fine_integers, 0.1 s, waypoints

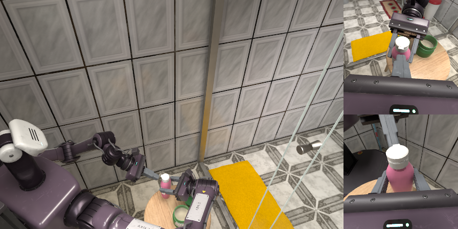R 378 -300 535, -8 92 -39, 100 9 0, 51. L 365 -260 584, 26 -80 -54, -95 -31 0, 0. Camera -132 -608 1530, 64 34 -69, 46 -89 -1
37762,-29956,53508,-14204,-15497,-9355,5137,36496,-26041,58431,18994,-13874,10372,0

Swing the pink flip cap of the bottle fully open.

37761,-30053,53465,-14283,-15555,-9323,4747,36783,-27017,58631,18993,-13873,10373,0
